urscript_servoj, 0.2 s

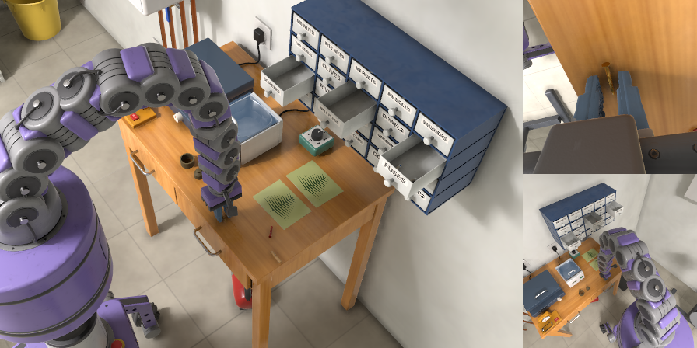R joints -4 22 5 27 -31 3 -71, 484 4 801, 0 0 -100, 99 11 0, 19. Torso joints 183. Base. Camera 166 -862 2164, 27 55 -79, 90 -43 1
servoj([-0.0714, 0.3771, 0.0894, 0.4676, -0.5416, 0.0498, -1.2313])
rq_move(205)
set_torso([0.183])
set_base([0.000, 0.000, 0.0000])

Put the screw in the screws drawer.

servoj([-0.0715, 0.3823, 0.0865, 0.4653, -0.5404, 0.0466, -1.2276])
